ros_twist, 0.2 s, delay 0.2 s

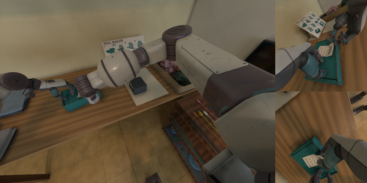R 730 117 107, 82 45 -36, -31 -17 -93, 5, tips 22 40 153, 24 76 155, 9 54 93. L 778 238 94, 2 -3 -100, -58 82 -3, 30, tips 22 -33 153, 30 -83 155, 6 -83 155. Base. Camera 216 -32 592, 59 -27 -76, -42 -91 0

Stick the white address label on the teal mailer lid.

right_twist: {linear: {x: 0.020, y: 0.010, z: 0.000}, angular: {x: -0.19, y: 0.35, z: 0.00}}
right_gripper: {position: 0.004}
right_thumb: {thumb_x: 0.000, thumb_y: 0.000, thumb_z: 0.000}
right_index: {index_x: 0.000, index_y: 0.000, index_z: 0.000}
right_middle: {middle_x: 0.000, middle_y: 0.000, middle_z: 0.000}
left_twist: {linear: {x: 0.000, y: 0.000, z: 0.000}, angular: {x: 0.00, y: 0.00, z: 0.00}}
left_gripper: {position: 0.031}
left_thumb: {thumb_x: 0.000, thumb_y: 0.000, thumb_z: 0.000}
left_index: {index_x: 0.000, index_y: 0.000, index_z: 0.000}
left_middle: {middle_x: 0.000, middle_y: 0.000, middle_z: 0.000}
cmd_vel: {linear: {x: 0.000, y: 0.000}, angular: {z: 0.00}}
